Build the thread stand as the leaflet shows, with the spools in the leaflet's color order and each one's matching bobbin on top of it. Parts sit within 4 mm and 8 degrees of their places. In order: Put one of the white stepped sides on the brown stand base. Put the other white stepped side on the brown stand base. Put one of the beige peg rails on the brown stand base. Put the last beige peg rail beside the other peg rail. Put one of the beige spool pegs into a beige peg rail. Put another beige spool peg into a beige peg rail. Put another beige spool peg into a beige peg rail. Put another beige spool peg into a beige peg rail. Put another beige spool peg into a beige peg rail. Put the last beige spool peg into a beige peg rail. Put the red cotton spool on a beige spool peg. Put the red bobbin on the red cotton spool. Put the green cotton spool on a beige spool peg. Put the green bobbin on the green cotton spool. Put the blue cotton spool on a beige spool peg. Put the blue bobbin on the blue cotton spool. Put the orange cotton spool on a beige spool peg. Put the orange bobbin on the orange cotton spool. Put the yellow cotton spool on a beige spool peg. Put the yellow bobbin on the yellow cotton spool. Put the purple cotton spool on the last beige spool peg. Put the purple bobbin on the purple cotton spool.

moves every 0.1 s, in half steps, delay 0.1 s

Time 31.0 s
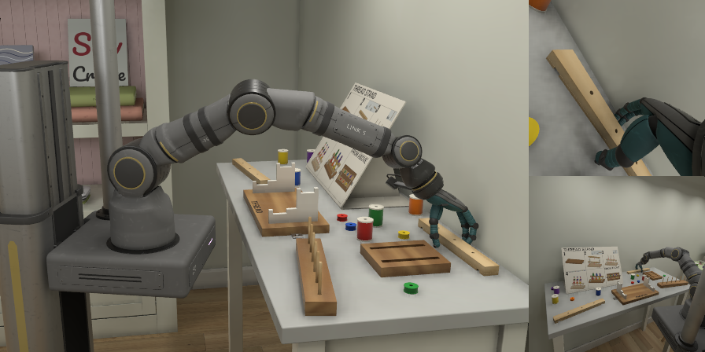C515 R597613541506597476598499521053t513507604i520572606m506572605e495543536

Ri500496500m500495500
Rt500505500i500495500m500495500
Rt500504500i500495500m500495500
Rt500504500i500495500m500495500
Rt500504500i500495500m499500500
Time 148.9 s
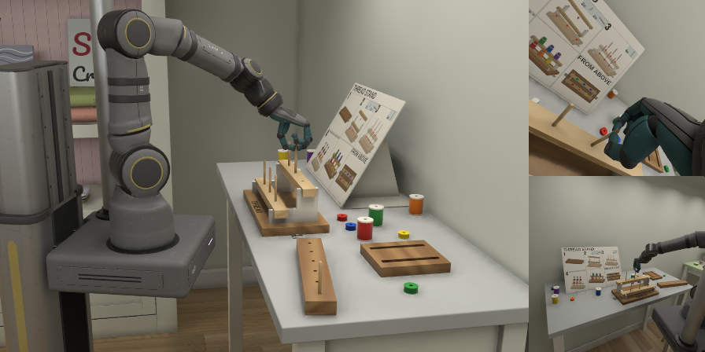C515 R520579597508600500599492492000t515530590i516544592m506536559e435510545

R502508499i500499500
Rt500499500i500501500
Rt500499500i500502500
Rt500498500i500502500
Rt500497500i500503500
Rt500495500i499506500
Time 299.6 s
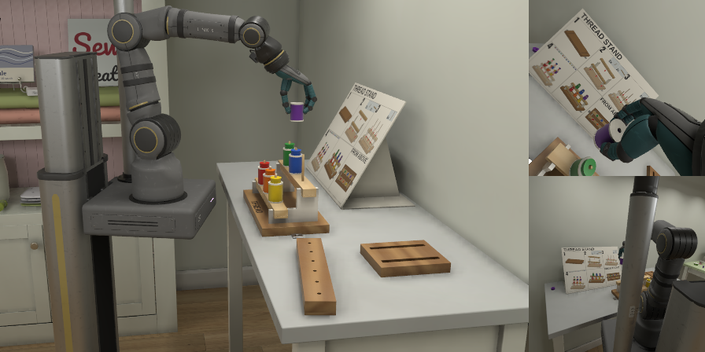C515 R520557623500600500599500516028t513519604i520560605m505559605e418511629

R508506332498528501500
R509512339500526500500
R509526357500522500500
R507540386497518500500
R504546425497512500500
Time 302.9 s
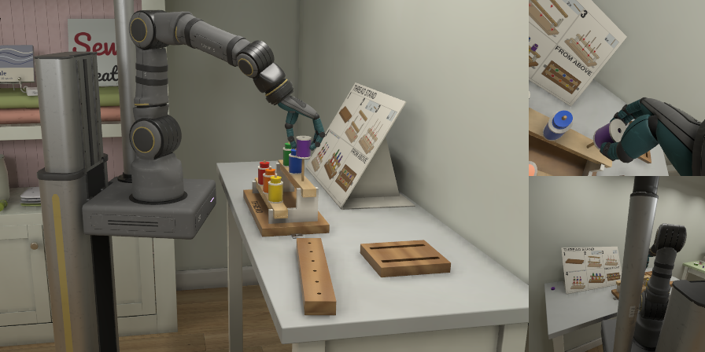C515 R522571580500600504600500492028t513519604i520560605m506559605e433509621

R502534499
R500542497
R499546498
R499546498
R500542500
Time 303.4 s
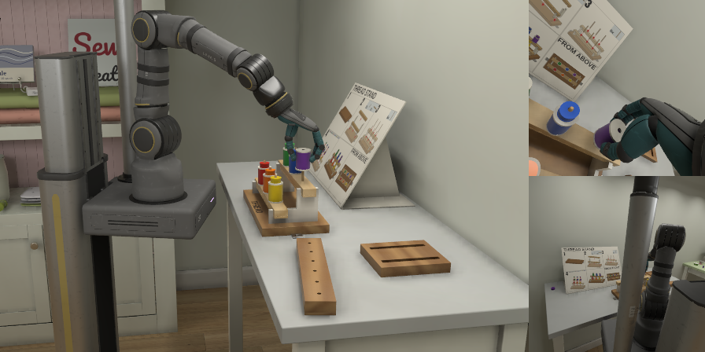C515 R522579580500600504600500492028t513519604i520560605m506559605e434509620

R502534499
R502524499t500505499i500497499
R502514499t500502500i500499500m500499500
Rt500499500i500501500m500501500
Rt500499500m500502500
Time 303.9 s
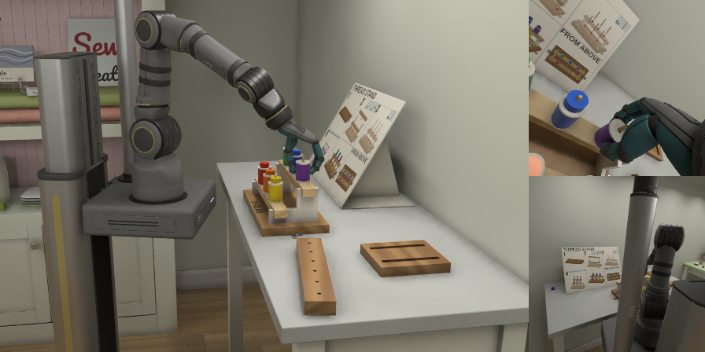C515 R522584580500600504600500492028t512519604i520560605m506559605e436510619

Rt500498500i500502500m500502500
Rt500498500i500503500m500503500
Rt500495500i500505500m500505500
hold
hold
hold
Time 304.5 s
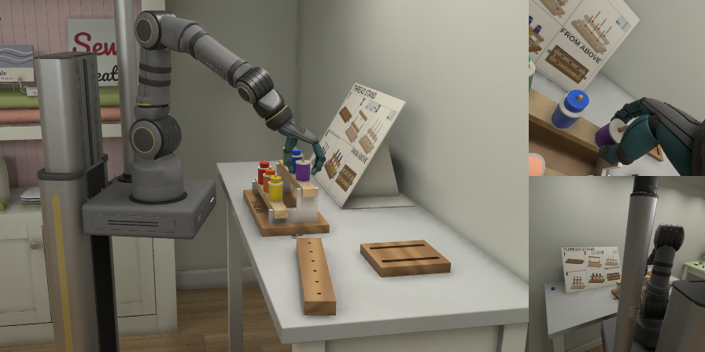C515 R522585580500600504600500492037t512515605i520564605m506564605e436510619

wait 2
R500482500
R500464500
R500446500
R501438502t501501500i500499500m500499500
R503430513
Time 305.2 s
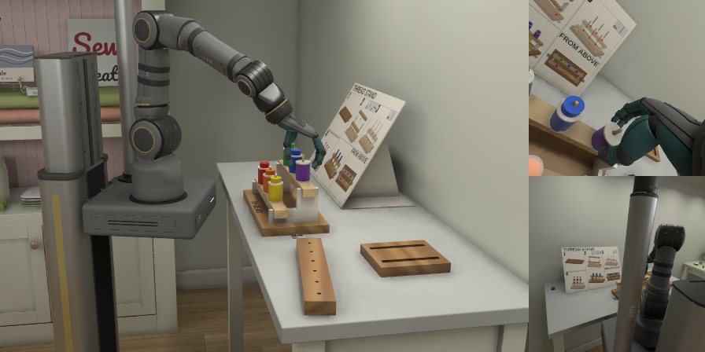C515 R522580580500600504600500492041t512512604i520566605m506566605e435509620

R506428532500498500500
R509442574500492500500
R515464614500488500500
R518486646500486500500
R520500657500486500500
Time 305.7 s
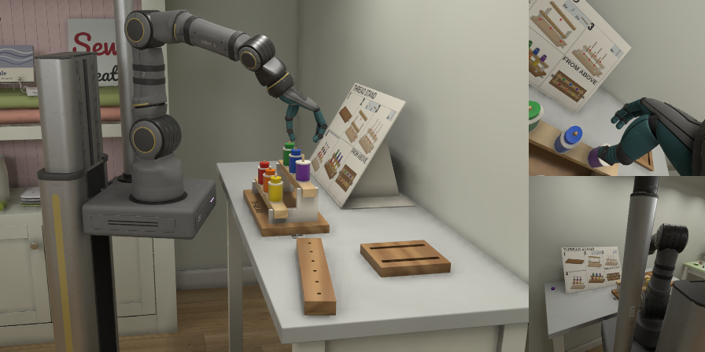C515 R523567590500600503600500495039t513513604i520565605m506565605e429509623

R521508662500484500500
R520512663500484500500
R518512662500484500500
R518512662500484500500
R520512660500484500500
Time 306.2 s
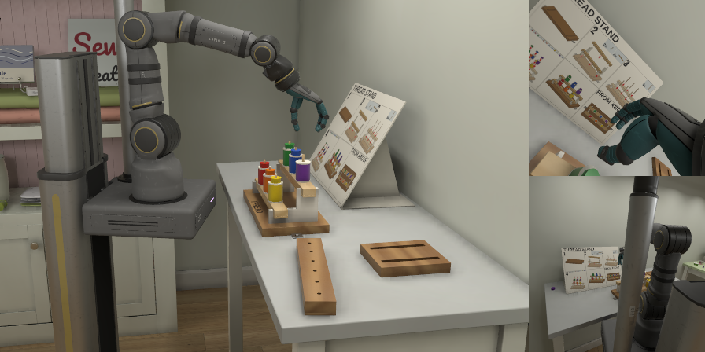C515 R527568624500600502600500506039t513513604i520565605m506565605e425510627

R520512660500484500500
R521510662500484500500
R518512662500484500500
R520512663502484499500
R518512662502484499500
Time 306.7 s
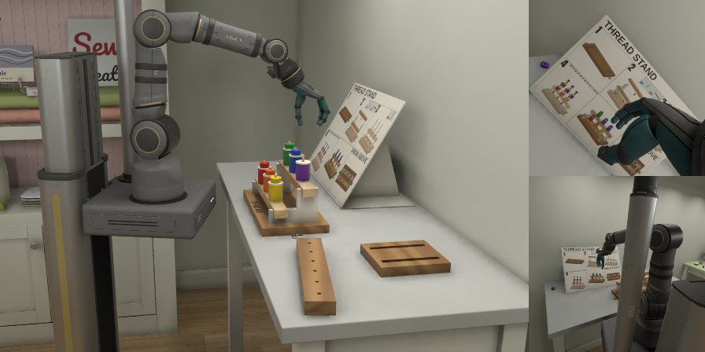C515 R531571658499600501599501517039t513513604i520565605m506565605e433509627

R520510660502484499500
R520510660500484497500
R521512662500484497500
R523512660500484497500
R529514658500484500500
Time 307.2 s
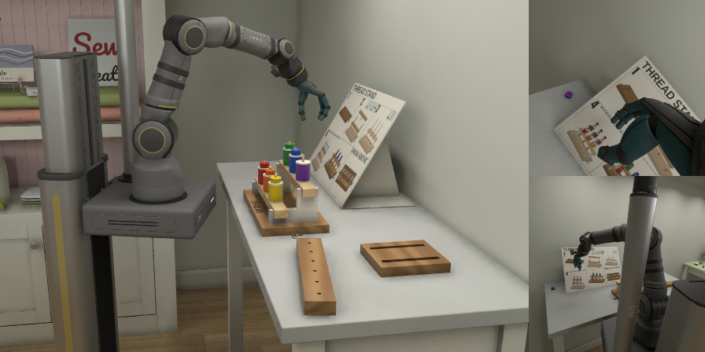C515 R535573692500600500596500529039t513513604i520565605m506565605e454513630

R537516653500486500500
R559538629500488500500
R577564600500492497500
R574602563500494497500
R556628537e546586544
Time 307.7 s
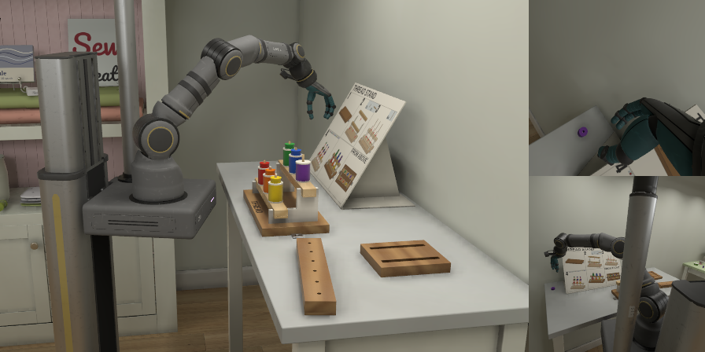C515 R544579723499600500593501538039t513513604i520565605m506565605e474531647

R531632518
R517620507
R508592501
R504566499
R503536497
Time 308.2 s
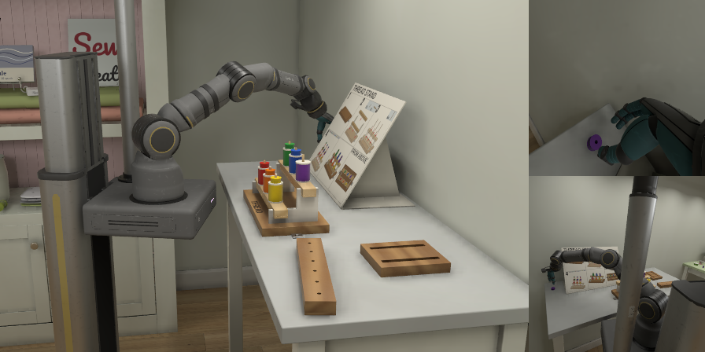C515 R552604728500600500592500539039t513513604i520565605m506565605e481544654

R500516497
hold
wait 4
R500498497
hold
hold
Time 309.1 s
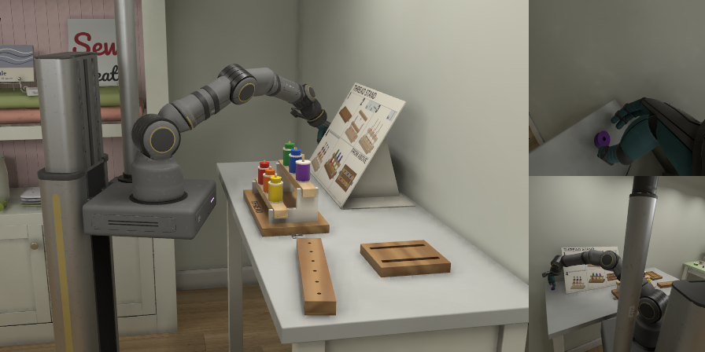C515 R552608728500600500592500539039t513513604i520565605m506565605e481546655

R499510496t500505500i500496500m500496500
R497522497t500504500i500498500m499498500
R497528497t500502500m500498500
R499526498t500501500m500499500
R500516497t500505499i500497500m500497499
R500508497t500501500i500500501m500499500
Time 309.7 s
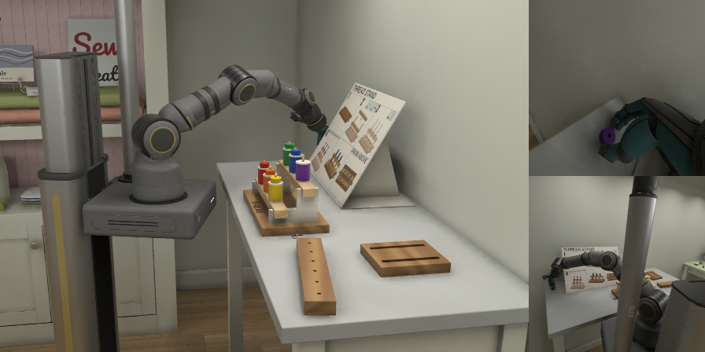C515 R552612728500600500592500539033t513517604i520563605m506562605e482546655

Rt500504499i500498500m500497499
Rt499500500i500498500m500499500
Rt500503500i500494499m500496500
Ri500495500m500496501
Rt500503500i500495500m500496500
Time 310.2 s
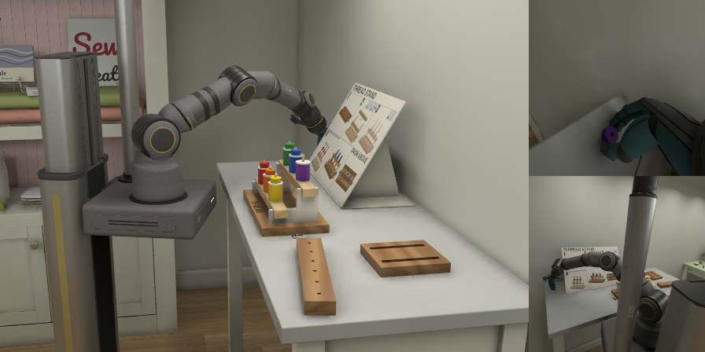C515 R552614728500600500592500539027t513520604i520559605m505559605e482547655

Rt500503500i500496500m500495500
Rt500503500i500495500m500495500
Rt500498500i500499500m500498500
Rt500503499i500499499
Rt500506499i499499499m500499499
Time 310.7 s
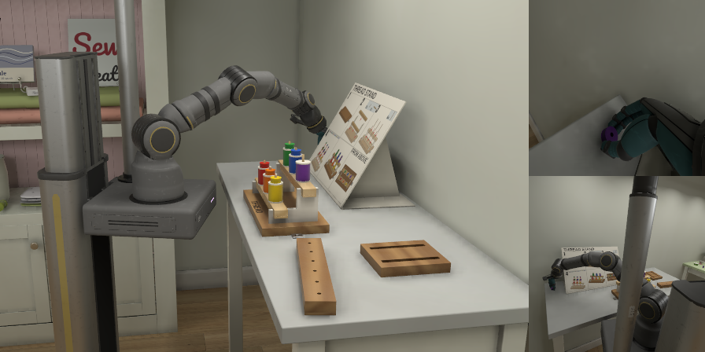C515 R552613728500600500592500539020t513521604i520554606m506554606e482547655

Rt500507499i499498500
Rm500498499
Ri500497499
hold
hold
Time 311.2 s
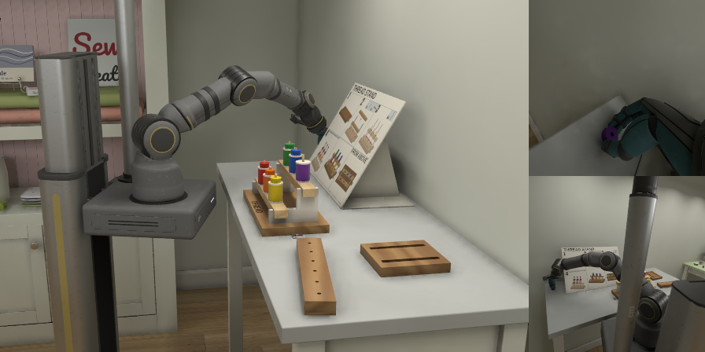C515 R552613728500600500592500539019t513523604i520555606m506555605e482547655

R500480497
R499456498
R496416495
R492386494
R481362484
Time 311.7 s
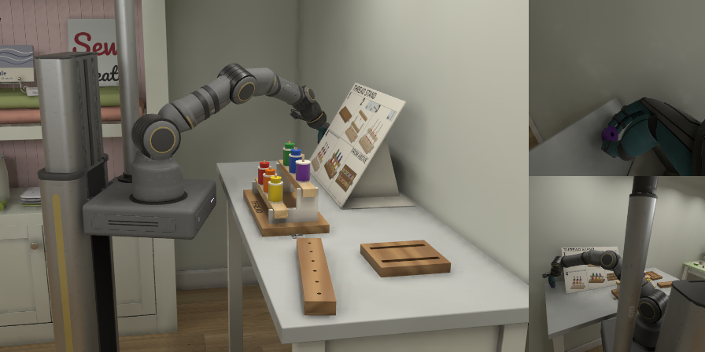C515 R552608728500600500592500539019t512523604i520554605m506554605e481545654

R468358475
R445378452500504500500e457416445
R427408428498506501500
R429440394498510501500
R444462368498512501500
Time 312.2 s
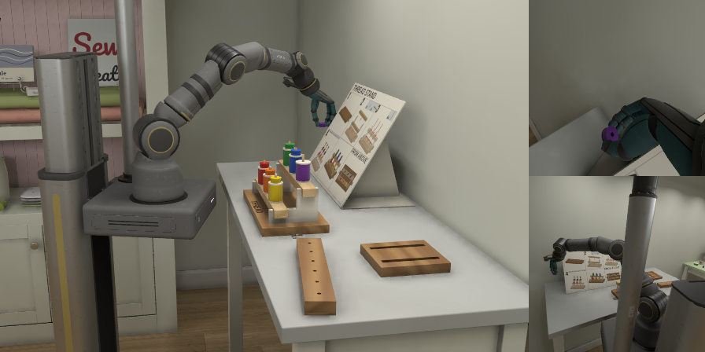C515 R544582721501600501593499538019t512523604i520554605m506554605e474529645

R464476349498514501500
R474482342500516503500t502505499
R479482341500516503500
R481480341500516503500
R481480341498516501500
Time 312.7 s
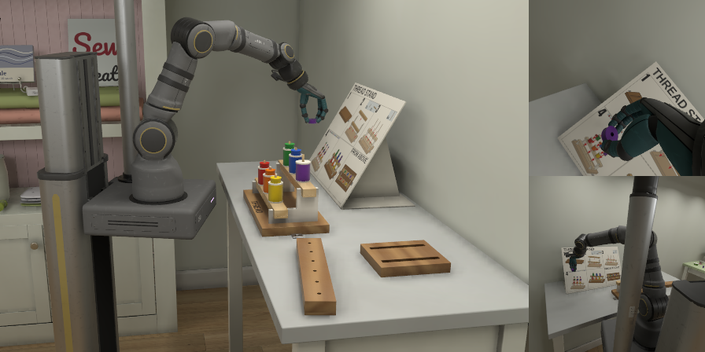C515 R535575692501600501596499529019t513523604i520554605m506554605e454514629

R483480340498516501500
R483480340498516501500
R483480340500516500500
R483480340500516500500
R483480340500516500500
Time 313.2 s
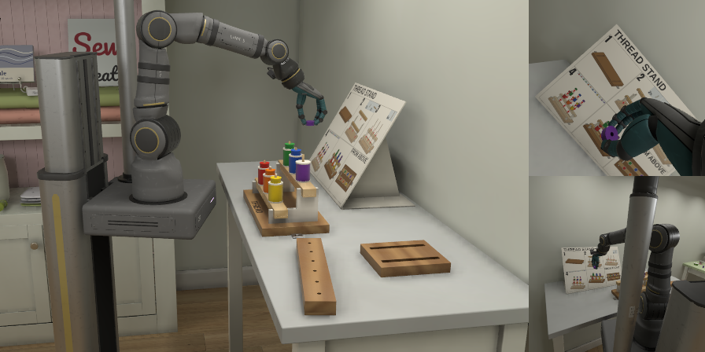C515 R531571659500600500598500518019t514523604i520554605m506554605e433510628

R484478342498514501500
R483478343498514501500
R483480343498514501500
R483480343500516500500
R484480344500516500500t499505499
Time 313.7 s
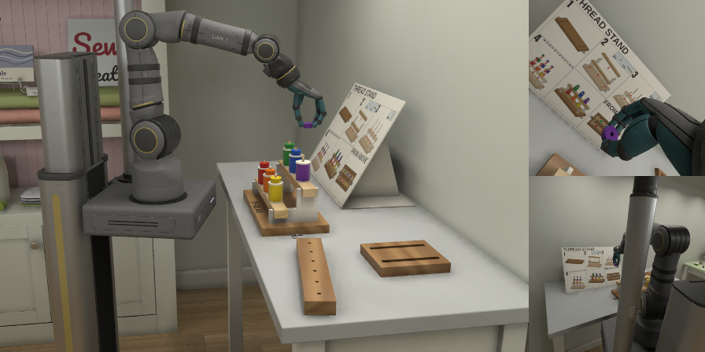C515 R528567626500600500600500508019t514523604i520554605m506554605e424510628

R484480344500516500500
R483484346498516501500
R482490348498514501500
R485506367498512501500
R488522391498510501500
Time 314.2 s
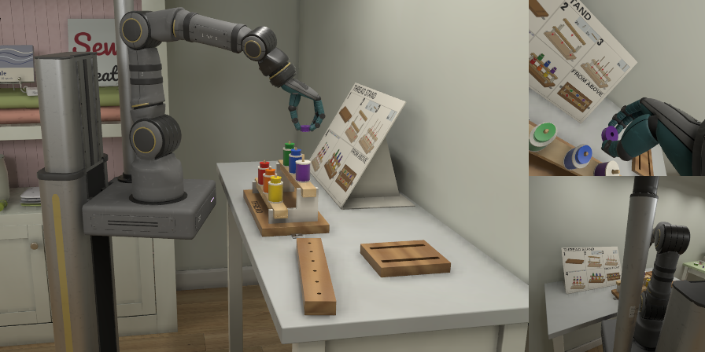C515 R524563594500600501600500497019t513523604i520554605m506554605e427510625

R493534431
R497536463500504500500
R499526487
hold
hold
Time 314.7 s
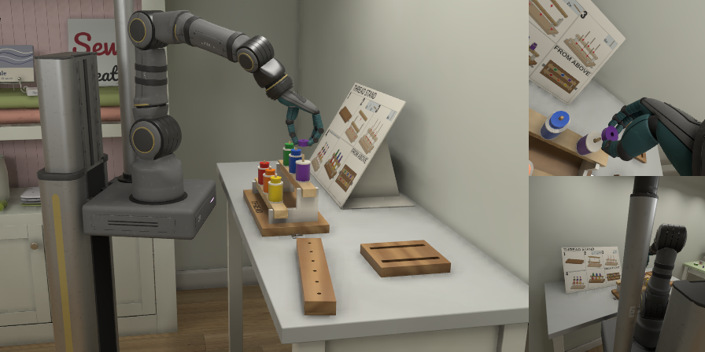C515 R522568579500600500600500492019t513523604i520554605m506554605e432509621

hold
hold
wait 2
Rt502505499i499498500
hold
hold
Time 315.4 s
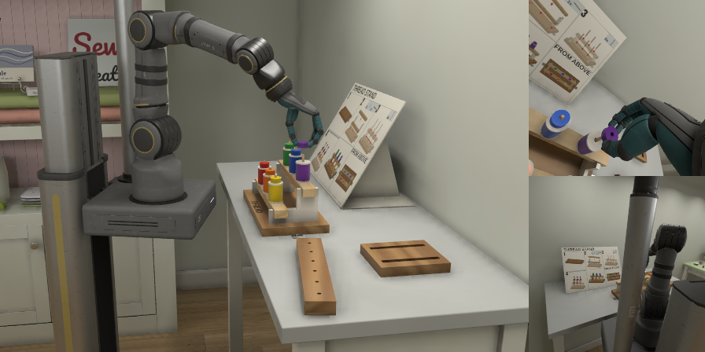C515 R522569579500600500600500492019t513523604i520555605m506554605e432509621

hold
hold
R503502500
hold
Rt499505499
hold
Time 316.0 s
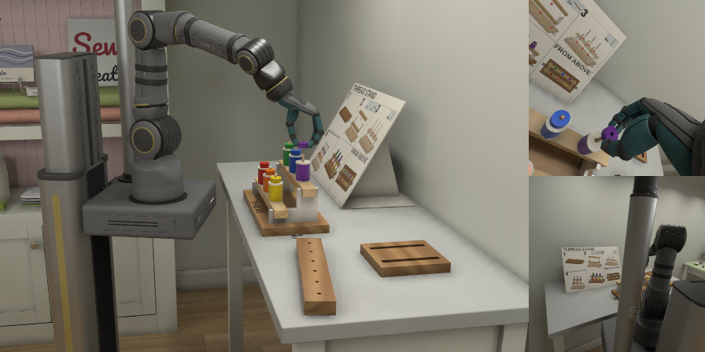C515 R522569580500600500600500492019t514523604i520555605m506554605e432509621

hold
R501506502503502500500
R501512502504502502500
R501518502
R503518500
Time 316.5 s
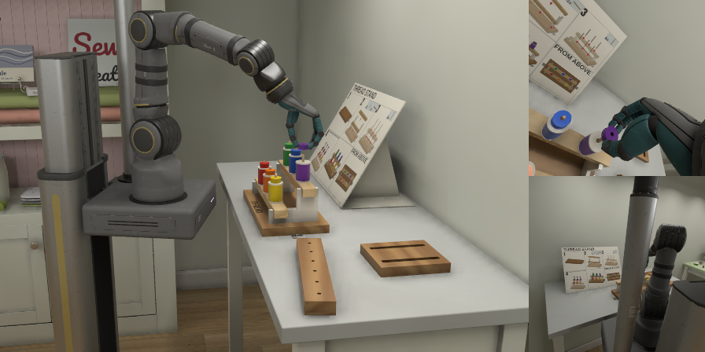C515 R522570580500600502600500491019t513523604i520555605m506554605e432509621

R503516500
R500514500
R500512500
R500510500
hold
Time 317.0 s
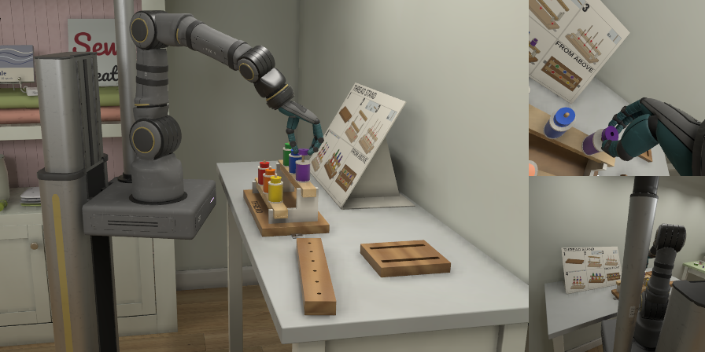C515 R523573580500600502600501491019t513523604i520555605m506554605e433510621

R502504499
hold
hold
R502490499
R502478499502500499500
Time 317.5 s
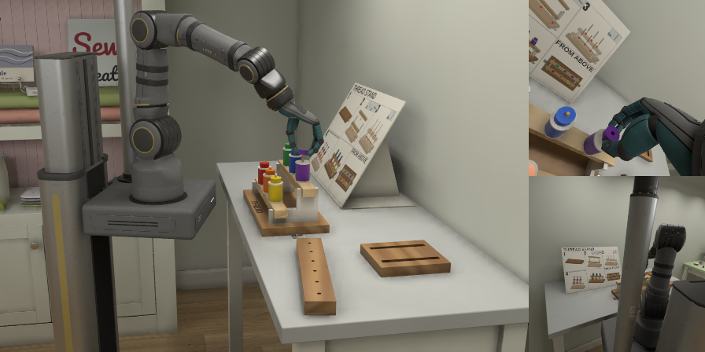C515 R523574580500600502600501491019t513523604i520555605m506554605e433510621

R500476497506500495500
R499482498509500492500
R499492498509500489500
R499496498511500488500
R497498497511500488500
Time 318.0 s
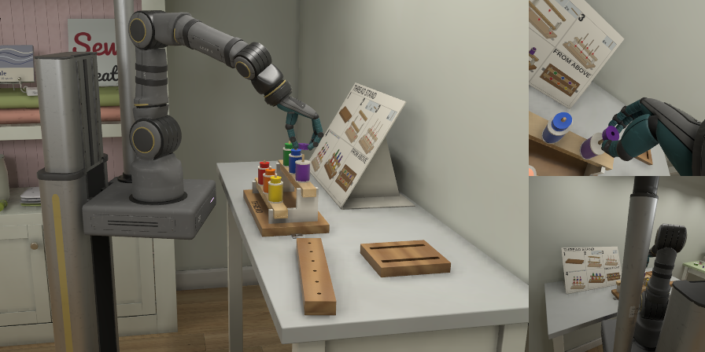C515 R523570580503600506600497491019t513523604i520555605m506554605e432510621

R499498496511500491500
hold
R502500499503500497500
hold
hold
